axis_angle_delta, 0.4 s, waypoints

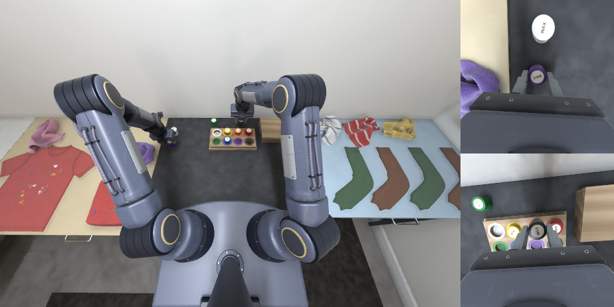R 613 -57 915, 21 0 -98, -1 -100 0, 37. L 524 338 838, 21 0 -98, -1 -100 0, 37. Base. Head 0 60. Camera 41 1 1552, 50 0 -87, 0 -100 0

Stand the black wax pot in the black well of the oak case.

right position: -8.0 -4.8 -1.3; rotation: -0.57 0.81 -0.15 0.2; gripper: 3.3
left position: 0.0 0.0 0.0; gripper: 3.3
base: 0.0 0.0 0.0
